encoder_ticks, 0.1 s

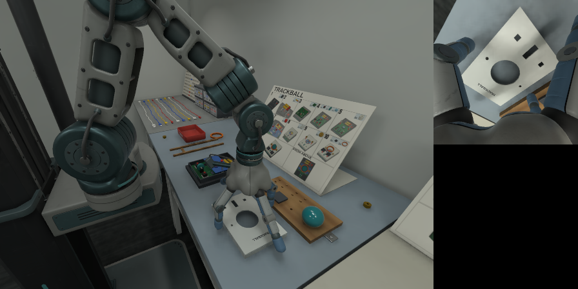R joints 90 -72 15 129 0 37 -19, 345 -259 837, 0 0 -100, 100 2 0, 139, tips 0 -79 157, 124 0 138, 0 79 157, -124 0 138. Torso joints 551. Base. Camera 122 -572 1224, 37 81 -45, 90 -43 -2
3070,1232,2213,3515,2049,2464,1832,139,0,-79,157,124,0,138,0,79,157,-124,0,138,551,0,0,2048

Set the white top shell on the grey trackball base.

3064,1231,2239,3523,2052,2430,1834,140,0,-80,157,124,0,139,0,79,157,-124,0,139,551,0,0,2048
